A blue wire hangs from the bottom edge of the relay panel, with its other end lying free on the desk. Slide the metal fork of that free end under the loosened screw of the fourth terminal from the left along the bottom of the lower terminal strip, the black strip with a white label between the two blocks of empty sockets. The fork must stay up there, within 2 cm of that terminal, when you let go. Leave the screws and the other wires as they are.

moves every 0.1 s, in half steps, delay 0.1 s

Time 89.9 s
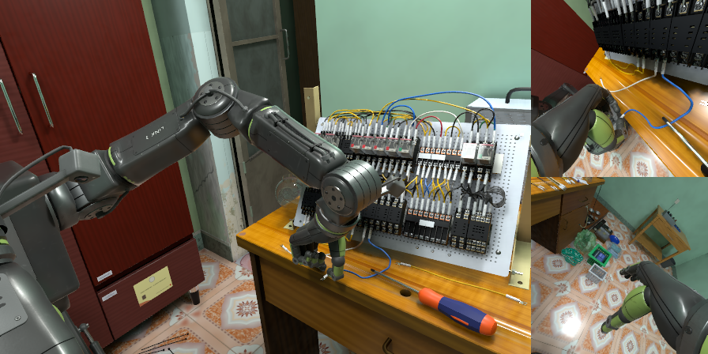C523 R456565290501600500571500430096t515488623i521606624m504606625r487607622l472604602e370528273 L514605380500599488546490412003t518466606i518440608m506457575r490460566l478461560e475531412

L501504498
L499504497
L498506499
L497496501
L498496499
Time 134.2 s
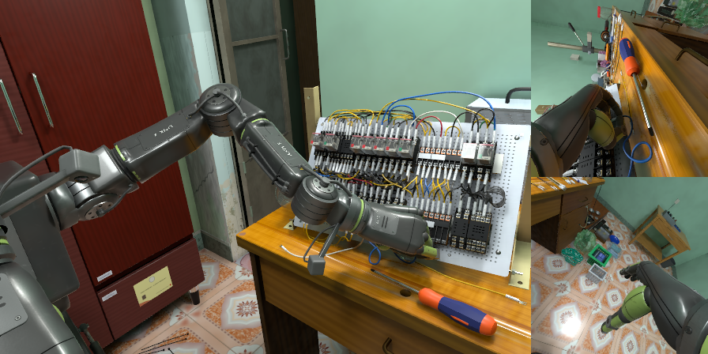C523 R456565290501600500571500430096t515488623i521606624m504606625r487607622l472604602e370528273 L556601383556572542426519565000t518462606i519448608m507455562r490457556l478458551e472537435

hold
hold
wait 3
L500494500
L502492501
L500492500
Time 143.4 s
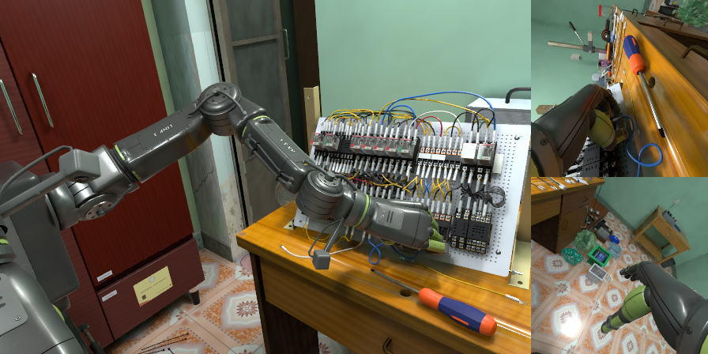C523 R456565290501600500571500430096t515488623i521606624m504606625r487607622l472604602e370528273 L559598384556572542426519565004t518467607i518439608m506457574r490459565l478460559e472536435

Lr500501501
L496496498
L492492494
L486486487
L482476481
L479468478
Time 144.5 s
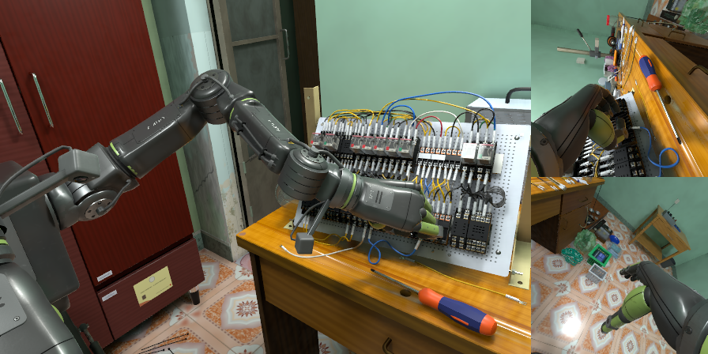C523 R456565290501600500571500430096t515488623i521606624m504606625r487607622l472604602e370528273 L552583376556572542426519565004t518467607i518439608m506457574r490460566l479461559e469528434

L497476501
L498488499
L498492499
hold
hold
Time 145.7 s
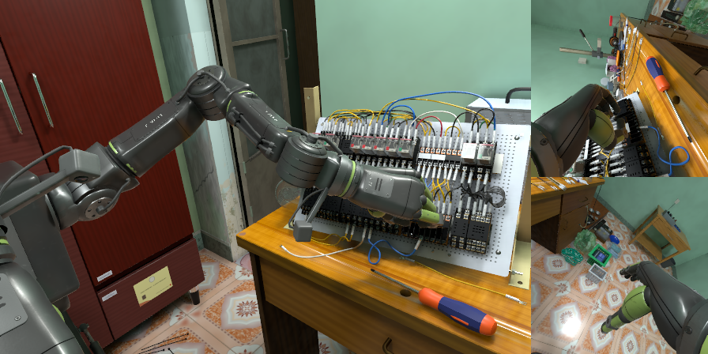C523 R456565290501600500571500430096t515488623i521606624m504606625r487607622l472604602e370528273 L552580377555572542426519565004t518467607i518439608m506457574r490460566l479461559e468527434

hold
hold
hold
hold
hold
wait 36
done
